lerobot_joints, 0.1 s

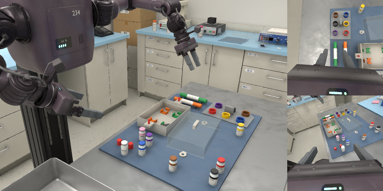R joints -19 59 23 136 -67 20 -120, 351 -142 1072, 19 84 -51, 95 -28 -11, 110. L joints 77 109 -78 124 -58 -6 -83, 416 462 1039, 51 3 -86, -10 -99 -9, 44. Torso joints 777. Base. Camera 868 -600 1420, -52 74 -43, 82 57 0
{"right_j1.pos": -19.2, "right_j2.pos": 59.4, "right_j3.pos": 23.1, "right_j4.pos": 136.5, "right_j5.pos": -66.5, "right_j6.pos": 19.9, "right_j7.pos": -120.4, "right_grip.pos": 100, "left_j1.pos": 77.0, "left_j2.pos": 109.3, "left_j3.pos": -78.4, "left_j4.pos": 123.8, "left_j5.pos": -58.0, "left_j6.pos": -6.4, "left_j7.pos": -83.2, "left_grip.pos": 40, "t1.pos": 776.8, "forward.pos": 0.0, "left.pos": 0.0, "turn_left.pos": 0.0}

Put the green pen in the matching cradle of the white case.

{"right_j1.pos": -19.2, "right_j2.pos": 59.4, "right_j3.pos": 23.2, "right_j4.pos": 136.5, "right_j5.pos": -66.5, "right_j6.pos": 19.9, "right_j7.pos": -120.4, "right_grip.pos": 100, "left_j1.pos": 73.4, "left_j2.pos": 103.2, "left_j3.pos": -82.0, "left_j4.pos": 117.3, "left_j5.pos": -57.9, "left_j6.pos": -6.7, "left_j7.pos": -80.8, "left_grip.pos": 40, "t1.pos": 777.0, "forward.pos": 0.1, "left.pos": 0.0, "turn_left.pos": 0.0}
